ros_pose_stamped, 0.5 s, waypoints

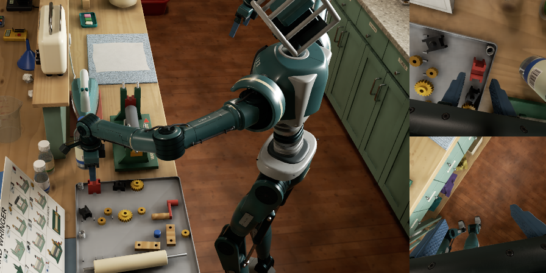R 357 -288 1193, 26 1 -96, 0 -100 -1, 110. L 470 510 960, 0 -2 -100, 65 -76 1, 43. Base. Camera -415 1521 2286, 33 -68 -65, -86 -50 9
right_pose: {position: {x: 0.3565, y: -0.2882, z: 1.1932}, orientation: {x: -0.991, y: 0.000, z: -0.133, w: 0.005}}
right_gripper: {position: 0.1100}
left_pose: {position: {x: 0.4698, y: 0.5104, z: 0.9600}, orientation: {x: 0.937, y: 0.349, z: -0.002, w: 0.008}}
left_gripper: {position: 0.0434}
base: {forward: 0.0000, left: 0.0000, turn_left: 0.000}

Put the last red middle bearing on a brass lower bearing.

right_pose: {position: {x: 0.3567, y: -0.2884, z: 1.1928}, orientation: {x: -0.991, y: 0.000, z: -0.132, w: 0.005}}
left_pose: {position: {x: 0.4688, y: 0.5071, z: 0.9139}, orientation: {x: 0.935, y: 0.354, z: -0.005, w: 0.007}}
base: {forward: -0.0002, left: -0.0001, turn_left: 0.000}
